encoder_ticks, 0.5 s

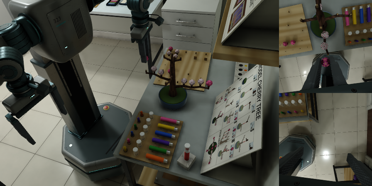R joints 98 80 -78 135 105 -103 57, 383 -401 287, 0 0 -100, 0 -100 0, 128. L joints 110 31 -102 128 103 -79 107, 446 97 247, 0 1 -100, 22 -98 -1, 25. Torso joints 687. Camera 950 -577 868, -46 54 -71, 82 55 -11
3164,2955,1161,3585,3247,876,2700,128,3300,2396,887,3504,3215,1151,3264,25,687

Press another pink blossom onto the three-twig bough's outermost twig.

3165,2955,1161,3585,3248,876,2700,128,3300,2381,880,3497,3211,1164,3269,0,687
